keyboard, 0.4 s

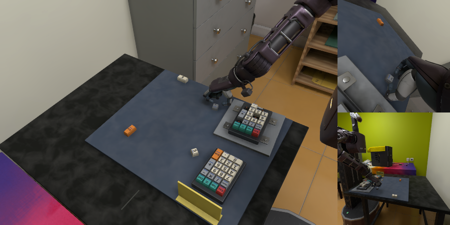R 126 630 627, 0 100 -1, -93 1 37, 16, tips 14 19 90, 14 60 92, 5 36 62, -8 34 56, -18 33 50. Base. Camera 665, -5 72 69, 100 6 0

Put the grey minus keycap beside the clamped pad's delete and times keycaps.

> a6 f6 w2
